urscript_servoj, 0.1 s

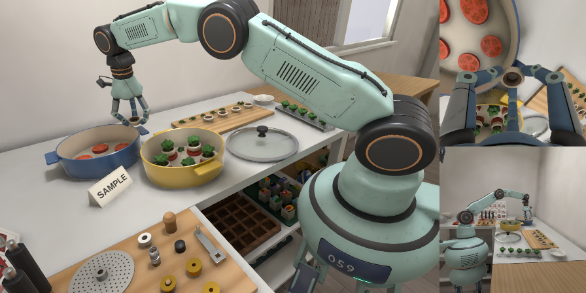R joints 83 51 47 4 73 108, 46 -693 104, -11 -13 -98, -98 21 8, 39, tips 0 -28 146, 23 13 146, -25 14 146. Torso joints 154. Base. Camera 481 -28 395, -71 -52 -48, -57 82 -4
servoj([1.4567, 0.8973, 0.8236, 0.0727, 1.2771, 1.8836])
rq_move(185)
set_thumb([0.000, -0.028, 0.146])
set_index([0.023, 0.013, 0.146])
set_middle([-0.025, 0.014, 0.146])
set_torso([0.154])
set_base([0.000, 0.000, 0.0000])

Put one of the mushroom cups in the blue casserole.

servoj([1.3908, 0.9863, 0.6312, 0.0400, 1.3520, 1.9634])
rq_move(212)
set_thumb([0.000, -0.023, 0.145])
set_index([0.016, 0.010, 0.144])
set_middle([-0.019, 0.011, 0.144])
set_base([0.000, 0.000, -0.0001])
